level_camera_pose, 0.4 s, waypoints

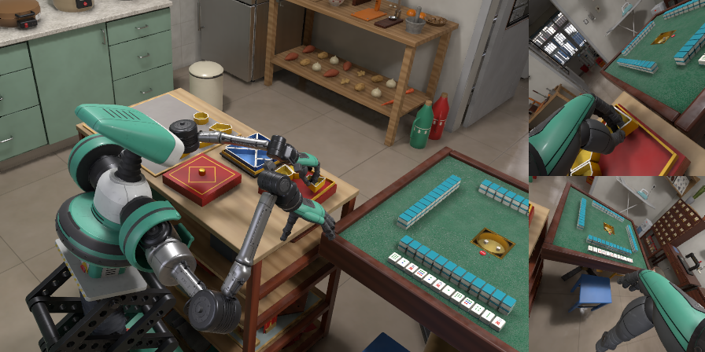R 164 935 1050, 0 100 1, 96 0 27, 96, tips 15 -12 123, 21 106 124, 4 106 125, -13 107 122, -28 104 102. L 226 1103 1507, 17 98 10, -87 20 -46, 0, tips 15 -40 124, 23 -54 125, 7 -52 125, -10 -43 56, -22 -42 51. Base. Camera 1194, 4 58 81, 100 -6 0
R541734513500600501596500527096t500500500i500500500m500500500r500500500l500500500 L556776627517598510413520454000t500500500i500500500m500500500r500500500l500500500 B500500500

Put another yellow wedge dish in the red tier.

L556777627519598510411521459000t501486495i499506498m499508496
